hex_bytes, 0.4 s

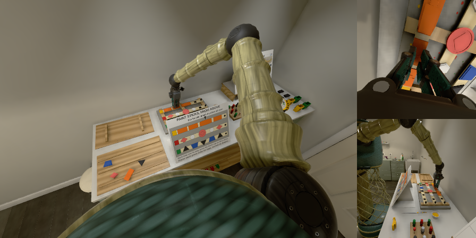R -25 741 782, 0 100 -1, 38 -1 -92, 14. Base. Head -27 50. Camera 818, 0 76 64, 100 0 0

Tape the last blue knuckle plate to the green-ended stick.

3EF9F07638097FB56880C800800800800800
